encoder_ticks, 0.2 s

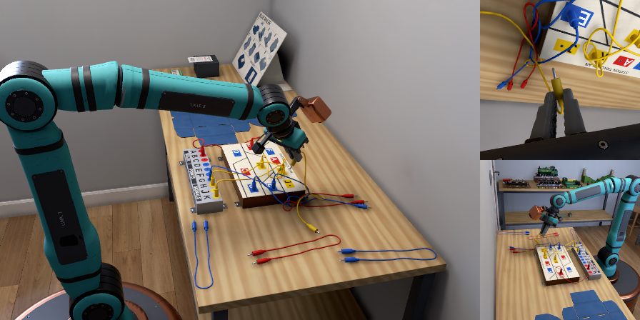R joints 8 -10 114 18 48 -36, 656 -27 950, 49 17 -85, -34 94 -1, 11. Camera 20 -981 1604, 37 78 -51, 90 -43 1
2134,1938,3346,2256,2598,1635,11

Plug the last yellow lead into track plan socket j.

2072,1907,3405,2091,2438,1978,0
